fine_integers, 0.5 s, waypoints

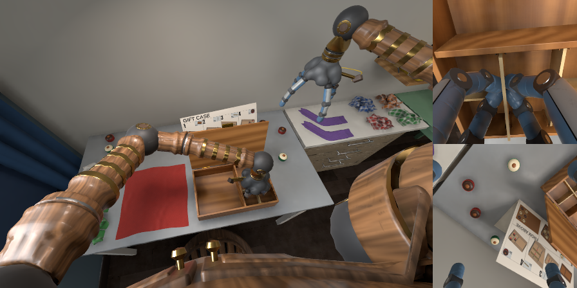R 584 -503 415, 0 0 -100, 0 100 0, 195, tips 0 -110 179, 109 0 179, 0 109 179, -109 0 179. L 354 -245 86, 0 -5 -100, 77 64 -4, 2, tips 0 11 177, 11 -3 173, 1 -11 177, -12 0 176. Base. Camera 106 -18 910, 55 -11 -83, -19 -98 0
58441,-50292,41453,1,-31388,-28,19540,0,-10957,17893,10938,2,17899,2,10938,17899,-10939,3,17899,35448,-24532,8639,13223,28271,-768,224,0,1052,17674,1119,-311,17273,77,-1132,17712,-1157,10,17589,0,0,0

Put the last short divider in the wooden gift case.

58477,-50269,41409,1,-31395,-14,19540,0,-10955,17894,10935,2,17900,2,10935,17900,-10935,3,17900,35448,-24532,7639,13205,28271,-665,0,200,-175,16847,-1773,-188,14875,-1110,1678,15707,1455,-1286,15689,18,56,-3
